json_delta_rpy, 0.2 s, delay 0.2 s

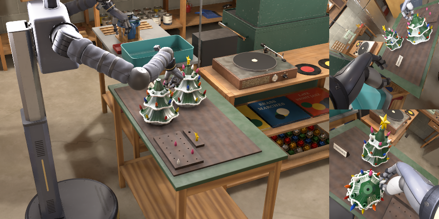R 554 -125 1012, -29 17 -94, 94 22 -25, 4, tips 15 36 124, 24 54 126, 6 56 125, -10 42 57, -22 42 52. L 441 319 1152, 0 0 -100, -82 58 -1, 34, tips 15 -22 124, 24 -71 125, 6 -71 125, -10 -40 66, -21 -39 59. Base. Camera -143 -1928 2037, 30 80 -52, 94 -35 -1

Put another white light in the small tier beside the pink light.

{"right": {"position": {"x": -1.3, "y": 1.4, "z": -3.6}, "grip": 0.00}}
